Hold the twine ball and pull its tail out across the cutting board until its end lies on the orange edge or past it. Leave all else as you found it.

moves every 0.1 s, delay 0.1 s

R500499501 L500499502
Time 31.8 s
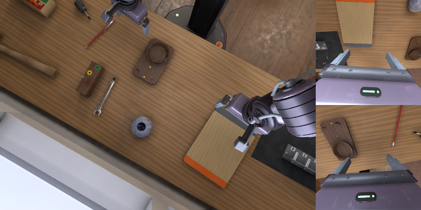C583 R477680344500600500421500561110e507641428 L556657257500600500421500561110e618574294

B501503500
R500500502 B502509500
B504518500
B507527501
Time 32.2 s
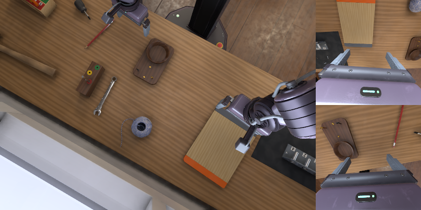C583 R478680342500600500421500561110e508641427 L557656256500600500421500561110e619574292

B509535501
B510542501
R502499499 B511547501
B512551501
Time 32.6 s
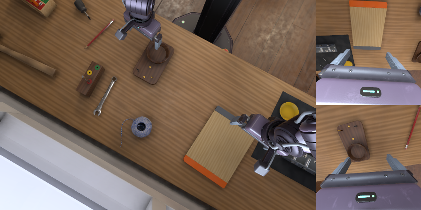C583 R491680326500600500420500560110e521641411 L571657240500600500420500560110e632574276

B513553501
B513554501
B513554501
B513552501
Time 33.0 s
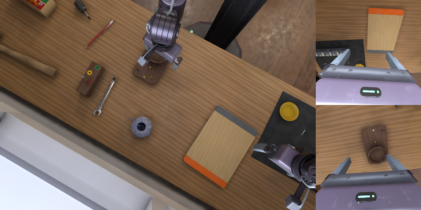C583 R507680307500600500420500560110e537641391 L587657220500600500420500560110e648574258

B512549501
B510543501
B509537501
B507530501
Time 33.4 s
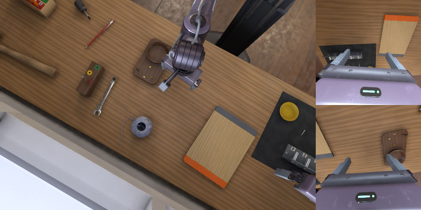C583 R520680291500600500420499560110e549641376 L601657205500600500420500560110e662574242

B505521500
B503512500
hold
hold
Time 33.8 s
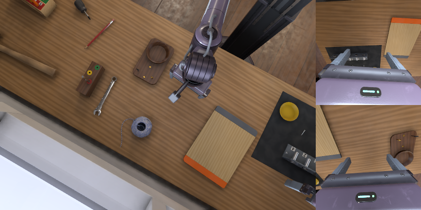C583 R524680286500600500420499560110e554641371 L605657200500600500420500560110e666574237

hold
hold
hold
hold
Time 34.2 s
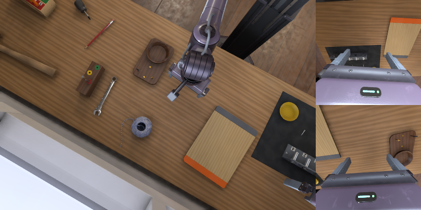C583 R524680286500600500420500560110e553641371 L604656200500600500420500560110e666574237

hold
hold
hold
R498499496497500501500
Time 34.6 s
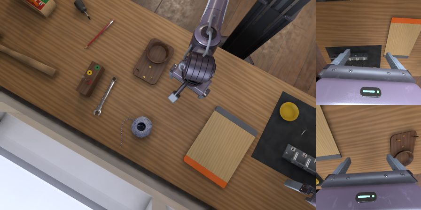C583 R524680286500600500420500560110e553641371 L604657200500600500420500560110e666574237

R496498489494501502500 L499499501
R491498483492505503500 L497499500499500501500e496495498
R486498478490509505500 L494500500498501502500e498495499
R479499472488513508500 L491501500496502503500e497496498
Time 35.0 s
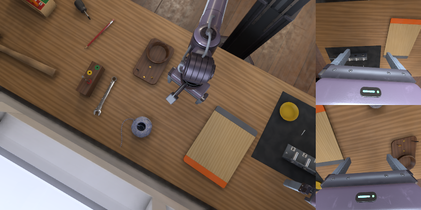C583 R521680280496600491423502564110e552641370 L603657200499600499420500560110e665573237

R474499468487518509500 L488503500496502503460e497498499
R470502468489523511500 L484509499495503504460
R467505469492526512500 L482517498495503504460
R466508472494526513500 L483524498495503503500
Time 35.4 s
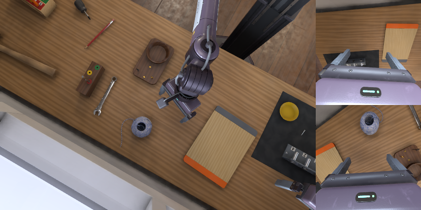C583 R509680266476595480445504583110e540639367 L597660199494600493423499563106e665573237

R468509476495525513500 L484528497496503503460
R473509482496521512500 L487528499497503503460
R480508486497517510500 L490525500497502502470
R487505491498512507500 L493518501
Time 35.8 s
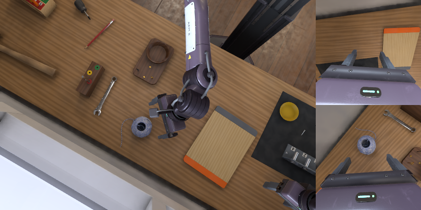C583 R495685254451586488479502598110e524630351 L590674197489599488425500567061e661579237

R491502496499507505500 L495511501499501501500
R496501499500503502500 L497505502
hold
R500499502500500500500
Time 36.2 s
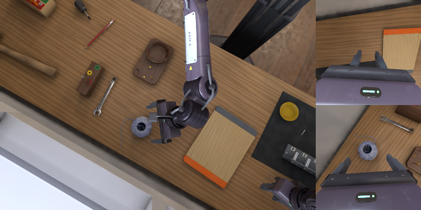C583 R493686253447584491486502599110e524628347 L589677197488598487426500567041e659581237

hold
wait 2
R500499502 L500498503
R500498503
hold
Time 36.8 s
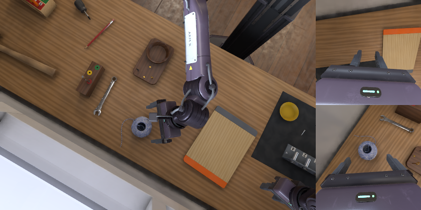C583 R493686253446584491486502599110e524628347 L589677197488598487426500567041e659581237

hold
hold
R498504500
R495508499
R492513498
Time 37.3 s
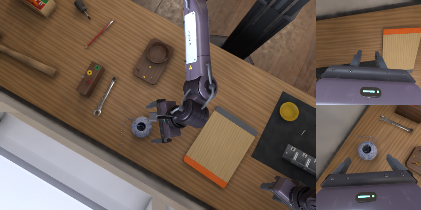C583 R492687253446584491486502599110e525628346 L589677197488598487426500567041e659581237

R489518498499500500500
R487521498
R487520499
R488518499
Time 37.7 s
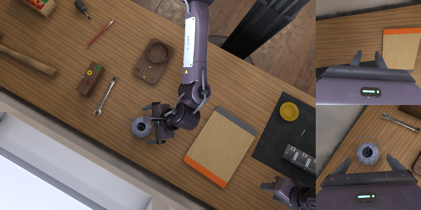C583 R487696251446584491486502599110e528627343 L589677197488598487426500567041e659581237

R489516500
R492512501
R495507501
R498502501
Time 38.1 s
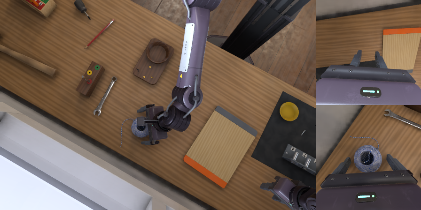C583 R483703250446584491486502599110e529626339 L589677197488598487426500567041e659581237

hold
hold
R500499502500500500491
hold
hold
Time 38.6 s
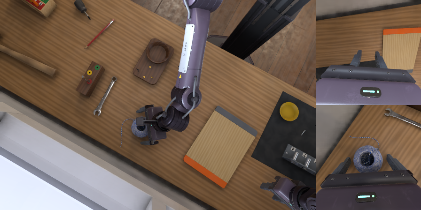C583 R483703250446584491486502599106e529626339 L589677197488598487426500567041e659581237

hold
R500499502500500500491
hold
R500499502500500500491
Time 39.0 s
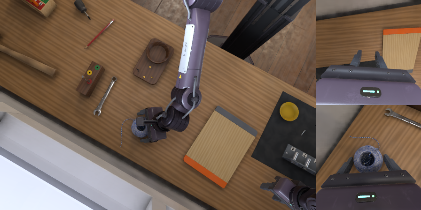C583 R483703250446584491486502599092e529626339 L589677197488598487426500567041e659581237

hold
R500498502500500500491
hold
R499499502499500500491
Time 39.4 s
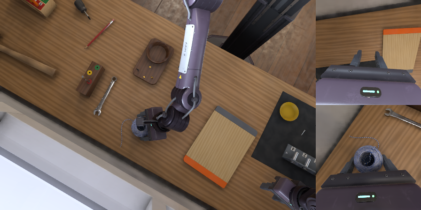C583 R483703250446584491486502599078e529626339 L589677197488598487426500567041e659581237

hold
hold
hold
R501494501
R502489501
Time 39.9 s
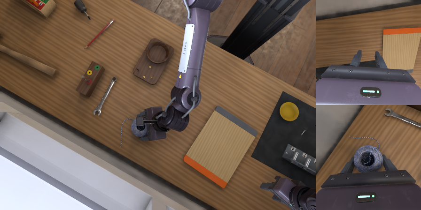C583 R483703250447584490486502599078e529626339 L589677197488598487426500567041e659581237

R504481501
R507475501501500500500
R512472499501498501500
R518473496500494501500
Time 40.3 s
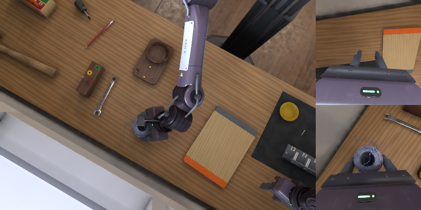C583 R485695250446584491486502599078e527627342 L589677197488598487426500567041e659581237

R528479493500488500500
R535486491500483500500
R543492489500478500500
R549496488500475500500
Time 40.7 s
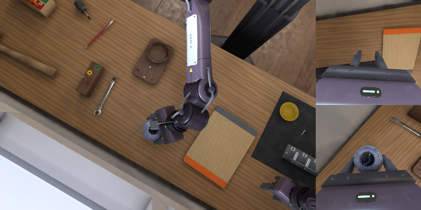C583 R499687246449584479465502594078e527629347 L589677197488598487426500567041e659581237

R551497486500474500500e505505505
R552498486500474500500
R551498487500474499500
R553498487500474499500
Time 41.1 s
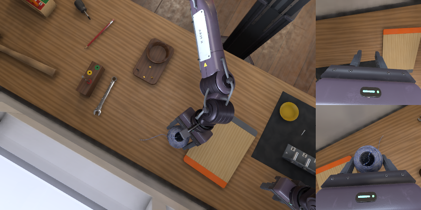C583 R521686239461584462431501573078e529632350 L589677197488598487426500567041e659581237

R553498488500474500500
R552498489500474500500 L500499502
R549499495500476499500 L498499504
R545501502499478499500 L496500506
